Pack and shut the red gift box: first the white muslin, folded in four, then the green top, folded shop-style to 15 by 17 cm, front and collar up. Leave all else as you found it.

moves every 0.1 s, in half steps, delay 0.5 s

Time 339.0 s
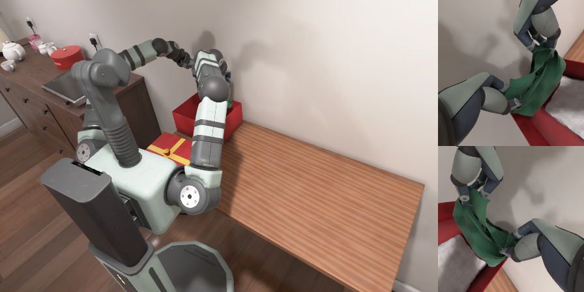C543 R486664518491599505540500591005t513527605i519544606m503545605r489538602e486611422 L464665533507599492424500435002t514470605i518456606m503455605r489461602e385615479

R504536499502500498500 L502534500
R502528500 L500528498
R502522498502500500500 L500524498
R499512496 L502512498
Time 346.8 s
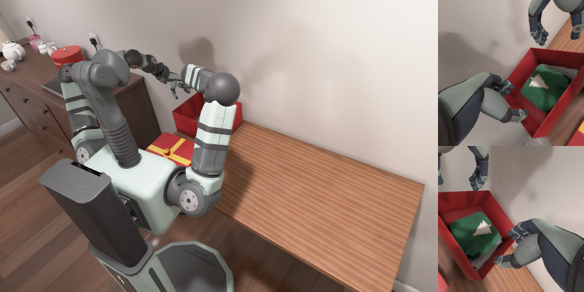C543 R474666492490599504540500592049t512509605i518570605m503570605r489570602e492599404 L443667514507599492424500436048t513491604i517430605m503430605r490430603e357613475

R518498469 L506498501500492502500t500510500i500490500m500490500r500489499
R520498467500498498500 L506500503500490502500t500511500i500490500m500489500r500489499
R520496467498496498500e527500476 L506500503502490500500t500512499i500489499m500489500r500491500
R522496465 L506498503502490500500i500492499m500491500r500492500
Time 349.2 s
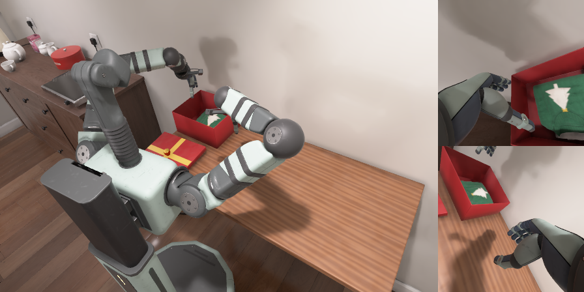C543 R501667450497600502527499596049t512509605i518570605m503570605r489570602e525612366 L455669522505600492495492400081t513510603i518411604m503410606r490410602e392607471

R517504474498496498500 L507514505496468502500e562532482
R515502476498496498500 L504514503496474501500e552530483
R513502478500496498500 L502516502498480500500e539528489
R511502478 L500520502498484500500e528528498
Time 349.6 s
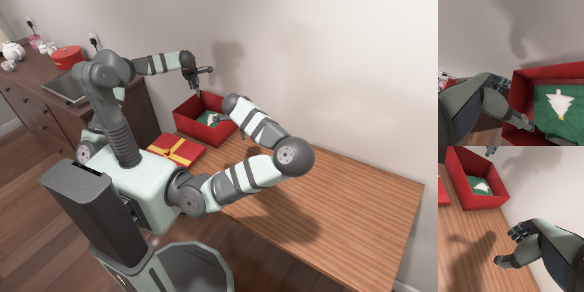C543 R507668442498600501524499597049t512509605i518570605m503570605r489570602e529619358 L458672524505599490521489403081t513510603i518411604m503410606r490410602e406609466

R512502480500498498500 L500526502498488498500e519526506
R512502482 L501532504498490498500
R510502485500498500500 L499534504498490498500
R510502485500498500500 L498538502500492498500
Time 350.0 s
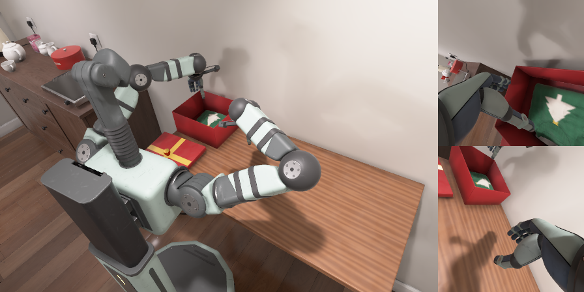C543 R511669437499600500521500598049t512509605i518570605m503570605r489570602e531624352 L460675525505599489541488410081t513510603i518411604m503410606r490410602e419615462

R508502485500496500500 L498538500500492498500
R506502487 L498538500498492500500
R507502489 L498538500498492500500
R507502491 L498538500500492498500
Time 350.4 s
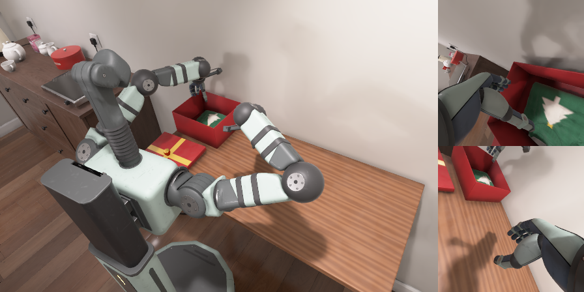C543 R514669433500600501519499598049t512509605i518570605m503570605r489570602e533629348 L461681526507599488550486414081t513510603i518411604m503410606r490410602e423620462

R505500491500498500500e506516499 L498536500500494498500
R503500492e506516501 L498532500498494498500
R503502494e504512499 L498530498498494498500
R503502494500498500500 L496528499500494500500
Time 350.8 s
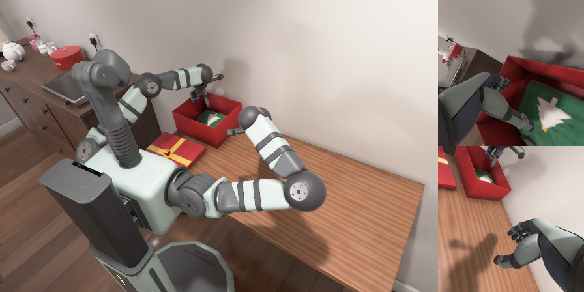C543 R517670430500600501517499598049t512509605i518570605m503570605r489570602e534633345 L462690526508599487555485418081t513510603i518411604m503410606r490410602e425625465

L496524499500496500500
R499498496 L496514499
R498498498
hold
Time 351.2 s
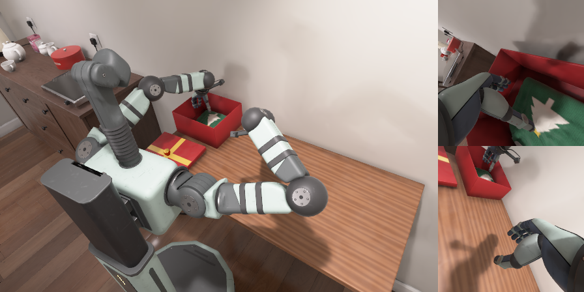C543 R518671428500600501517499599049t512509605i518570605m503570605r489570602e535637344 L462697527510599487559483421081t513510603i518411604m503410606r490410602e426629467

L498498498
hold
hold
hold
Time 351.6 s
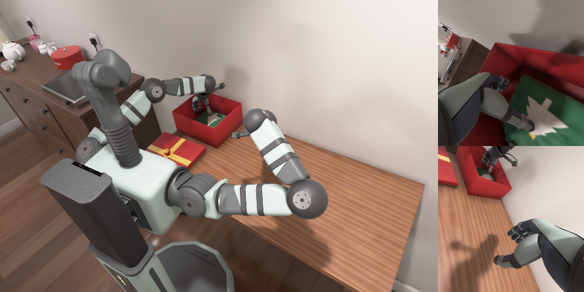C543 R519671427500600501516499599049t512509605i518570605m503570605r489570602e535638344 L462702527510599487561483422081t513510603i518411604m503410606r490410602e426632468

R496498501 L494498501
R494498501
hold
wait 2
L496500499
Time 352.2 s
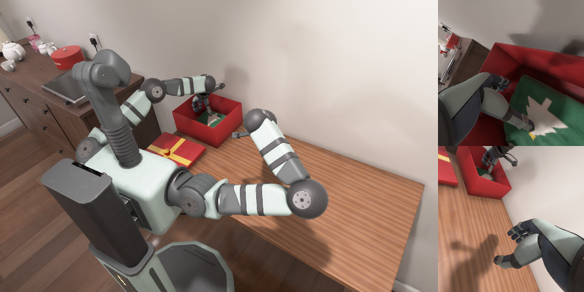C543 R519671428500600501516500599049t512509605i518570605m503570605r489570602e535638344 L462702527510599487561483422081t513510603i518411604m503410606r490410602e427632468

L496504499
L496508499
L496510499
L496510499
L496510499
L496512499
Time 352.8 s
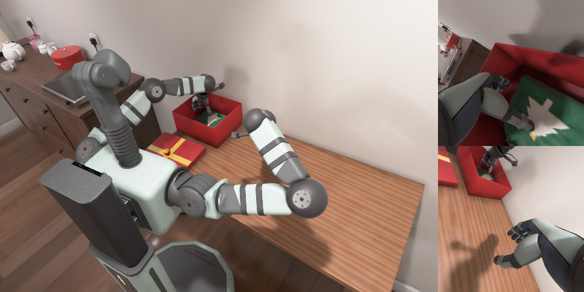C543 R519671428500600501516500599049t512509605i518570605m503570605r489570602e535638344 L462702527510599487561483422081t513510603i518411604m503410606r490410602e426632468

L498512498
L498510498
L498510498500500498500
L496510499
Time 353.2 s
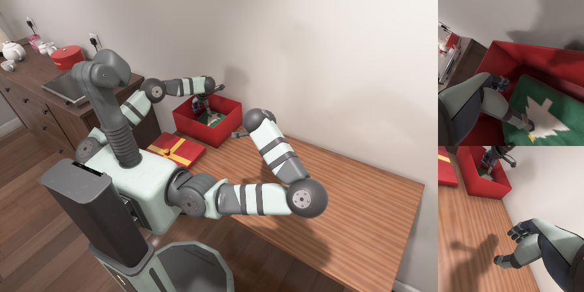C543 R519671428500600501516500599049t512509605i518570605m503570605r489570602e535638344 L461704527510599487561483422081t513510603i518411604m503410606r490410602e426632469

L496510499
L496510499
L496510499
L496510499
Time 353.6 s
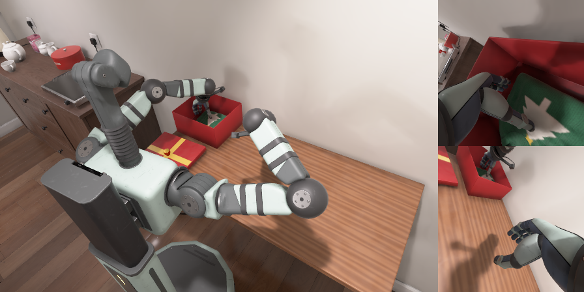C543 R519671428500600501516500599049t512509605i518570605m503570605r489570602e535638344 L461706527510599487561483422081t513510603i518411604m503410606r490410602e426634470

L496510499
L498508498
L498508498
hold
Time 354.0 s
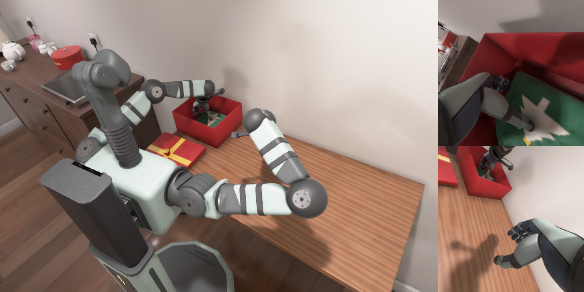C543 R519671428500600501516499599049t512509605i518570605m503570605r489570602e535638344 L461709527511598486561482422081t513510603i518411604m503410606r490410602e425634471

hold
hold
Lt500501500
hold
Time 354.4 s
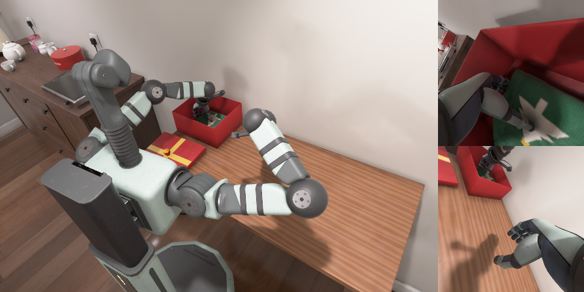C543 R519671428500600501516500599049t512509605i518570605m503570605r489570602e535638344 L461711527511598486561482422081t513510603i518411604m503410606r490410602e425635471

hold
L496500499502500502500
L496502499505498505500
L498504498507498505500
L498502498504500503500t500499500
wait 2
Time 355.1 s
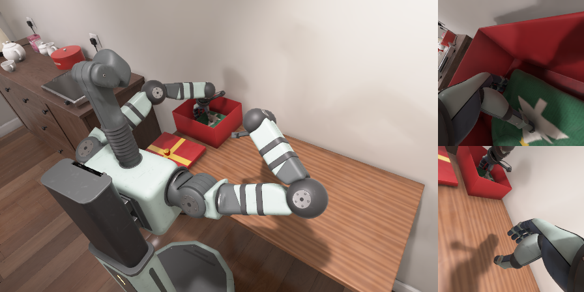C543 R519671428500600501516500599049t512509605i518570605m503570605r489570602e535638344 L461712527511598486561482422081t513511603i518411604m503410606r490410602e426636471

hold
hold
Lt500497501
L500500498t500494502i500503501m500504500r500504500
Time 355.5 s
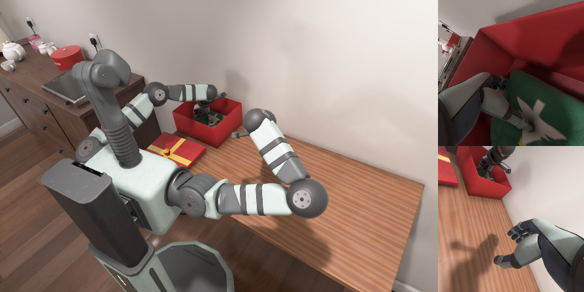C543 R519671428500600501516499599049t512509605i518570605m503570605r489570602e535638344 L461713527508599490562487422081t513511603i518411604m503410606r490410602e427637470

L499502496t500491502i500507501m500507500r500507500
L499502494500502498500t500489501i500510501m500510500r500510500
L501500494t500490500i500511500m500511499r500511500
L499498496500500498500i500505500m500510500r500510500
L499500496i500504500m500504500r500504500
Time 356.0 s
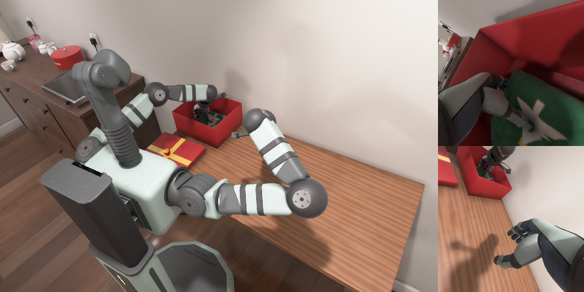C543 R519671428500600501516500599049t512509605i518570605m503570605r489570602e535638344 L461713527508599490562487422081t513510603i518411604m503410606r490410602e428637470

L499500496498500498500t500498499i500501500r500503500
L501500494t500491501i500510500m500506500r500505500
L499498494498500498500t501478500i500517499m500511499r500509500
L499498494t502473497i500519498m501512498
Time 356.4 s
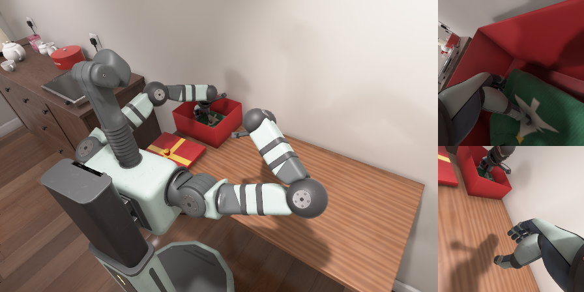C543 R519671428500600501516499599049t512509605i518570605m503570605r489570602e535638344 L462713526509599490561487422064t513499606i517423605m503422605r490422602e427637470

L499500496498500498500t501480497i500514498m500509499r500507500
L501500496t501488496i500511498m500511499r500508500
L499500496498500498500t500498499i500506500m500509500r500510500
L499500494498500498500t500502500r500511500
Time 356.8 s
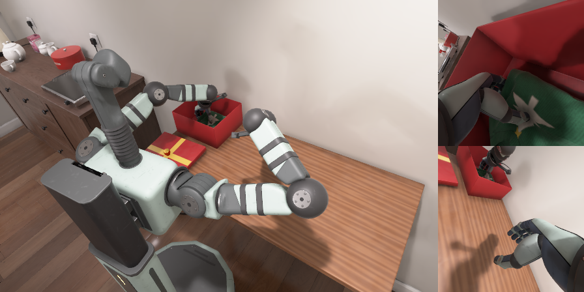C543 R519671428500600501516500599049t512509605i518570605m503570605r489570602e535638344 L463713525510599488561485422054t512494605i517429605m503428605r490428602e427637470

Lt500504501m500504501r500511500
Lt500504501
Li500500501r500505500
Lt499502501i500500501m500501500r500504499
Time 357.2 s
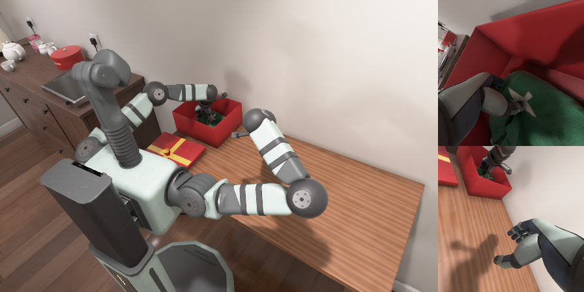C543 R519671428500600501516499599049t512509605i518570605m503570605r489570602e535638344 L463713524510599487561483422017t513473603i517446604m503441604r490438602e427636470

Lt499502501m500501500
Li500501500m500502500r500503500
Li500502500
Lm500502500r500503500
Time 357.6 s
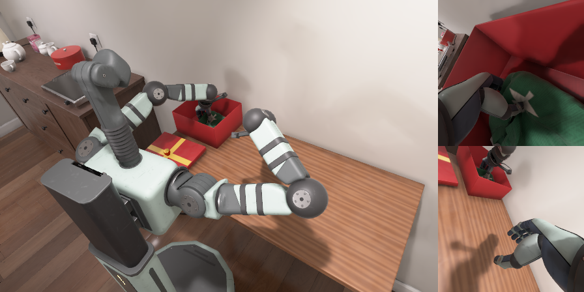C543 R519671428500600501516500599049t512509605i518570605m503570605r489570602e535638344 L464713524511598486561482422017t513477603i517448604m503446605r490448603e427636470

Lt500499500
hold
Li500501500m500501500
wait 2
Lt500506501i501493502m500492502r499491502
Lt500516501i501479501m500479502r499478502
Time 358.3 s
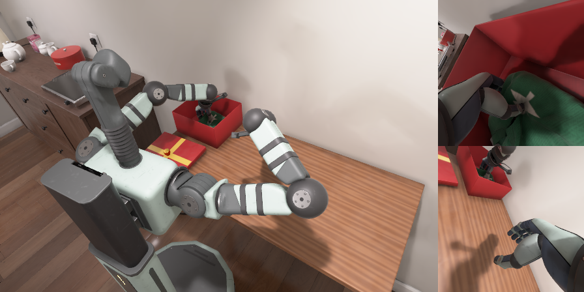C543 R519671428500600501516499599049t512509605i518570605m503570605r489570602e535638344 L464713524511598486561482422019t513480604i517448605m503449605r490453603e427636470

Lt500522500i500473500m500476501r500468500
Lt500520499i500476498m500477499
Lt500516498i500487498
Lt500510498r500493498
Lt500507498i500499500m500498499r500497499
Lt500503499
hold
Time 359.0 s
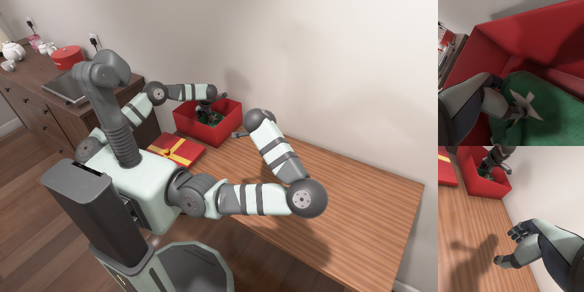C543 R519671428500600501516499599049t512509605i518570605m503570605r489570602e535638344 L464713524511598486561482422047t513491606i518432607m503432607r489435605e427636470

Lt500499500
Lt500498500
Lt500496501
L496496499t500496501
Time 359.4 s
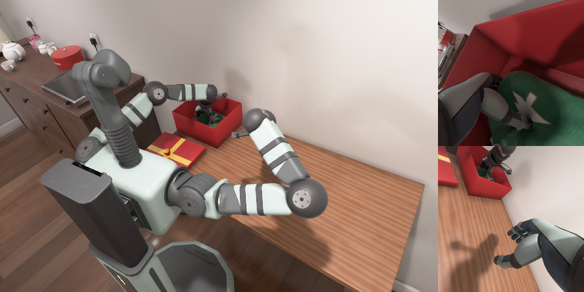C543 R519671428500600501516500599049t512509605i518570605m503570605r489570602e535638344 L464713524511598486561482422075t513507604i518419605m503419606r489419602e427636470

hold
hold
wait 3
L498498498
hold
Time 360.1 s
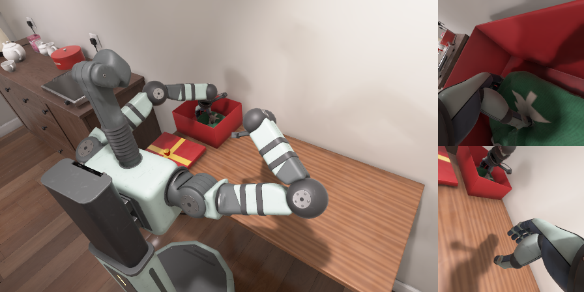C543 R519671428500600501516499599049t512509605i518570605m503570605r489570602e535638344 L464713524511598486561482422071t513503604i518419605m503419605r489419602e427636470

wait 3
L496488501
L496476501
L494466501
L494460501
L492454501
L492452501500502500500
L492448501502510502500
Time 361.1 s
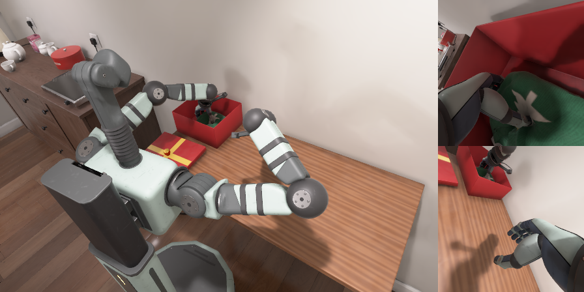C543 R519671428500600501516500599049t512509605i518570605m503570605r489570602e535638344 L464712524511598486561482422071t513503604i518419605m503419605r489419602e427635470

L492446499506518501500
L488444498506522503500
L485444496506522503500
L487448496506520503500
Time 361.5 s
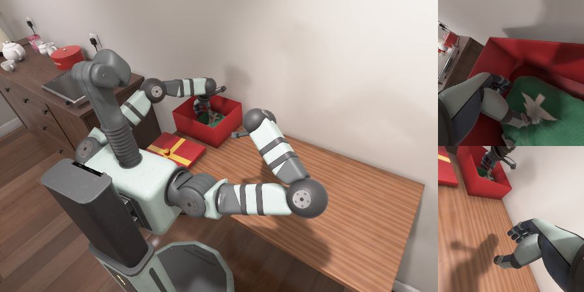C543 R519671428500600501516500599049t512509605i518570605m503570605r489570602e535638344 L463703524511598486561482422071t513503604i518419605m503419605r489419602e426631468

L487452496506520503500
L487456496504518501500
L487460496504516501500
L489466495504512501500
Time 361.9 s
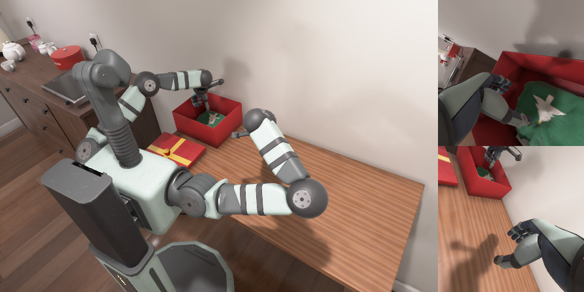C543 R519671428500600501516500599049t512509605i518570605m503570605r489570602e535638344 L462692525508599488552486415071t513503604i518419605m503419605r489419602e422623466

L489472495502510502500
L494484497
hold
hold
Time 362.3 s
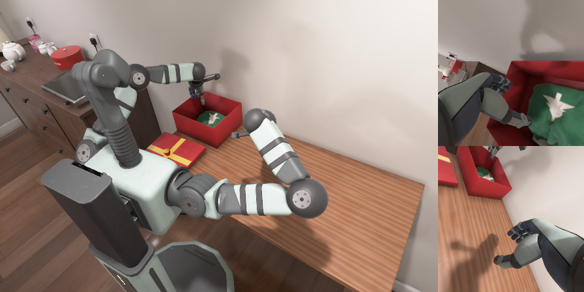C543 R519671428500600501516500599049t512509605i518570605m503570605r489570602e535638344 L459681524504600492538490408071t513503604i518419605m503419605r489419602e416614463

hold
L496498499502506500500t500497500i500501500m500502500r500502500
L494494497502512500500t500494500i500504500m500505500r500505500
L493492493502516500500t500494500i500504500m500505500r500505500
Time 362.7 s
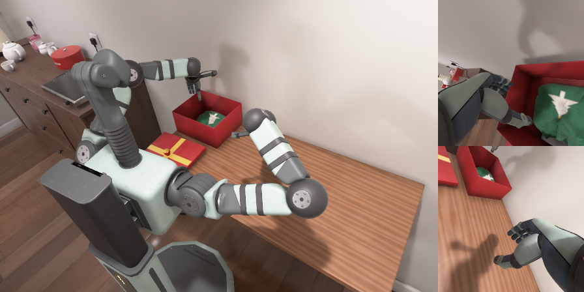C543 R519671428500600501516499599049t512509605i518570605m503570605r489570602e535638344 L458675523503600493531493405071t513503604i518419605m503419605r489419602e413610461

L493494493502516500500t500494500i500504500m500505500r500505500
L495494493500516500500i500504500m500505500r500504500
L495492493500518500500t500497500i500504500
L493492491502520500500i499500500m500501500r500502500
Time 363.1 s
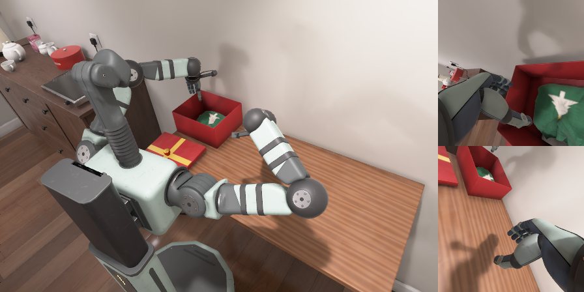C543 R519671428500600501516500599049t512509605i518570605m503570605r489570602e535638344 L458676523502600493531493405071t513503604i518419605m503419605r489419602e413609461

L491492491502522500500t500493500i500502500m500501500
L493492491502524498500t500499500i500502500
L493492489502524500500
L491492489502524500500
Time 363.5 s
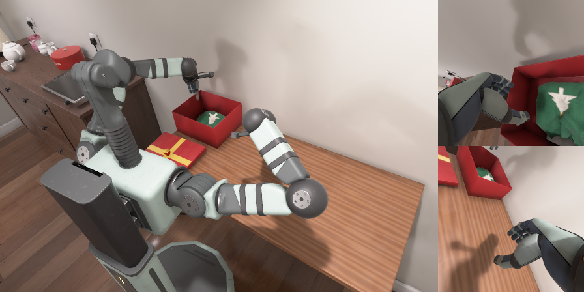C543 R519671428500600501516499599049t512509605i518570605m503570605r489570602e535638344 L457674522501600494518494402058t513495604i518424605m503426605r489425602e408606461

L491492489502526500500
L490492487502528500500
L490492487502528500500
L488492485502530500500
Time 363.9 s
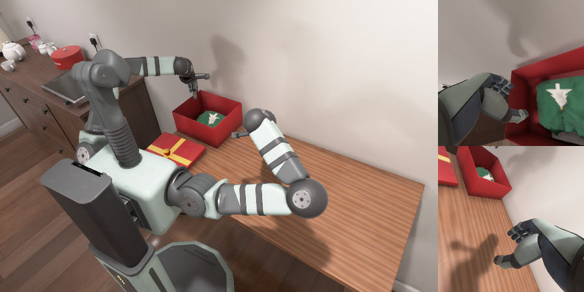C543 R519671428500600501516499599049t512509605i518570605m503570605r489570602e535638344 L456673520501600495501495400051t513491604i518427605m503428605r489427602e401603461

L488494485502530500500e455498512
L488494483502530500500e455500512
L488496483502532500500e457500508
L486496484502534500500e456500506
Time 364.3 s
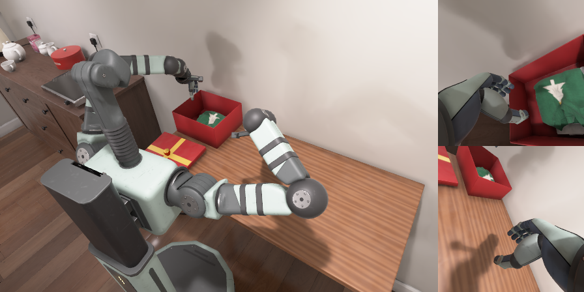C543 R519671428500600501516500599049t512509605i518570605m503570605r489570602e535638344 L455671518500600497482497402052t513493604i518428605m503428605r489427602e393600461

L486496484502534500500
L486498482502532500500
L486500482500534500500
L486500482500534498500
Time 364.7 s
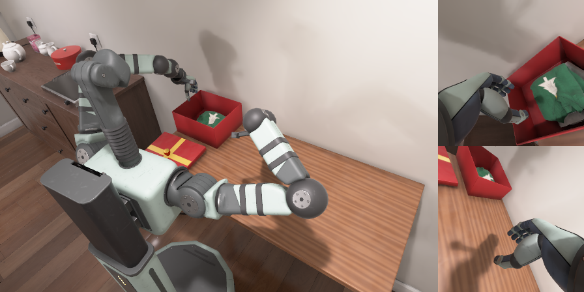C543 R519671428500600501516499599049t512509605i518570605m503570605r489570602e535638344 L453670515500600499460499408052t513493604i518428605m503428605r489427602e383599463

L485500480500534498500
L483502480500536500500
L483500480500536500500
L483502478500536500500
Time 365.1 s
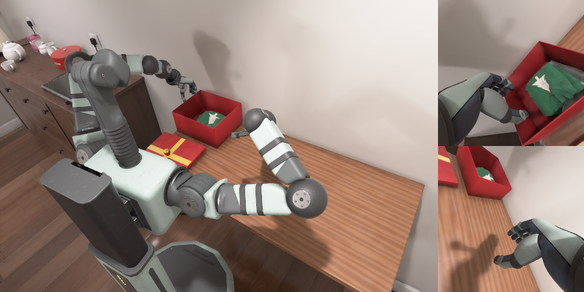C543 R519671428500600501516500599049t512509605i518570605m503570605r489570602e535638344 L450669511499600500438500422052t513493604i518428605m503428605r489427602e374599463

L483502478500536500500
L483502476498536500500
L483502474498534502500
L481502474500534502500
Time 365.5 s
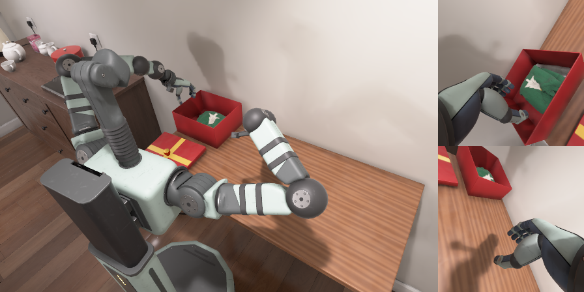C543 R519671428500600501516500599049t512509605i518570605m503570605r489570602e535638344 L447670507500600501419501441052t513493604i518428605m503428605r489427602e365601465

L481502474500534500500
L481504474500534500500
L481504474500534500500
L480504472500534500500
